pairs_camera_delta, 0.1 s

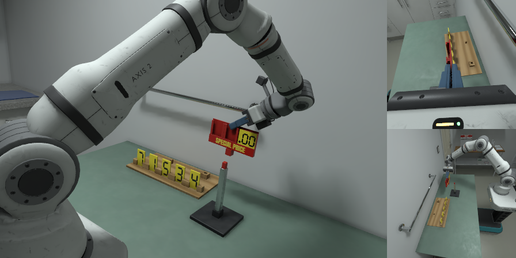R 132 -12 870, -69 36 63, 61 -18 77, 3. Base. Camera 540, 10 -95 -30

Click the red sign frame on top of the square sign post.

position x=+26 y=-9 z=-33 rotation rx=-0.5 ry=+0.0 rz=-0.2 grip=-2 | base forward=+0 left=+0 turn_left=+0.0
